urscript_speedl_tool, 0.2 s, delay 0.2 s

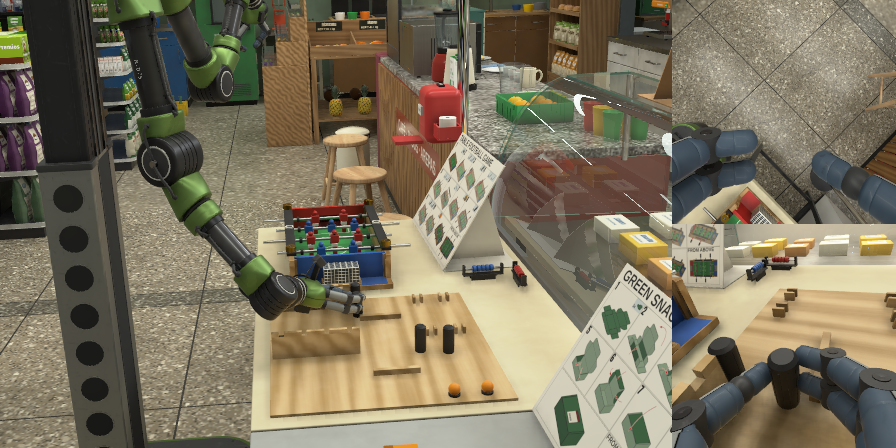R 14 712 1670, 85 35 39, 41 0 -91, 16, tips 0 -17 145, 12 16 146, -12 16 147. L -278 256 2570, -24 94 24, 71 0 71, 36, tips 0 27 129, 12 -26 130, -12 -26 131. Base. Camera 1559, -1 31 95, 100 4 0

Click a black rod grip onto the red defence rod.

speedl(in_tool([0.065, -0.007, -0.024, 0.03, -0.04, -0.04]), a=5) # right
rq_move(253) # right
set_thumb([0.000, 0.000, 0.000]) # right
set_index([0.000, 0.000, 0.000]) # right
set_middle([0.000, 0.000, 0.000]) # right
speedl(in_tool([0.000, 0.000, 0.000, 0.00, 0.00, 0.00]), a=5) # left
rq_move(183) # left
set_thumb([0.000, 0.000, 0.000]) # left
set_index([0.000, 0.000, 0.000]) # left
set_middle([0.000, 0.000, 0.000]) # left
set_base([0.000, 0.000, 0.00])
